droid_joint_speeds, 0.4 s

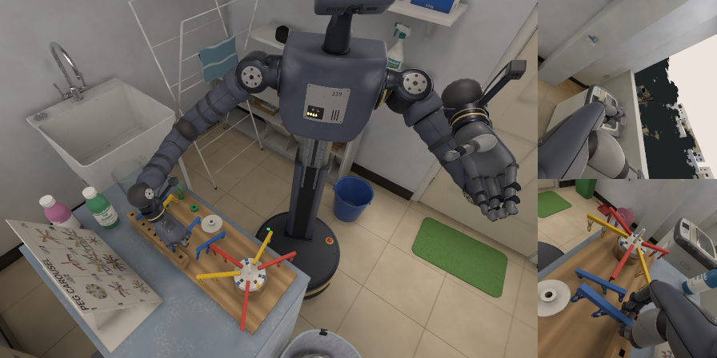R joints 13 47 -7 85 74 -85 -63, 455 -399 122, -12 -13 -98, 41 90 -17, 6, tips 15 36 124, 24 57 126, 6 58 125, -10 42 56, -22 41 51. L joints 57 41 -12 139 28 -103 145, 515 246 657, 85 -52 4, -50 -80 34, 96, tips 15 12 123, 21 -106 124, 4 -106 125, -13 -107 122, -28 -104 102. Torso joints 918. Base. Camera 877 -25 1003, -64 -12 -76, -21 98 2

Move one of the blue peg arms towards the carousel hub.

[0.02, -0.04, -0.02, -0.06, -0.01, 0.03, -0.02, 1.00, 0.000, 0.000, 0.000, 0.000, 0.000, 0.000, 0.000, 0.000, 0.000, 0.000, 0.000, 0.000, 0.000, 0.000, 0.000, 0.00, 0.00, 0.00, 0.00, 0.00, 0.00, 0.00, 0.00, 0.000, 0.000, 0.000, 0.000, 0.000, 0.000, 0.000, 0.000, 0.000, 0.000, 0.000, 0.000, 0.000, 0.000, 0.000, 0.000, 0.000, 0.000, 0.000]
